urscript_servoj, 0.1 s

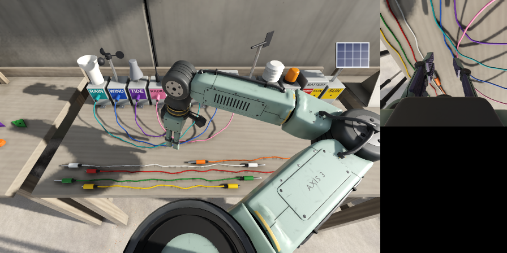R joints 63 96 -80 133 101 -87 0, 579 49 83, 4 11 -99, 95 -32 0, 44. Torso joints 619. Base. Head 0 50. Camera 233 0 563, 64 0 -77, 0 -100 0
servoj([1.1058, 1.6668, -1.3919, 2.3244, 1.7610, -1.5195, -0.0085])
rq_move(162)
set_torso([0.619])
set_base([0.000, 0.000, 0.0000])
set_head([-0.0016, 0.8796])

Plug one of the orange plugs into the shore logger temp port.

servoj([1.2710, 1.6204, -1.3723, 2.3928, 1.7781, -1.5764, -0.2780])
set_base([0.000, 0.000, -0.0002])
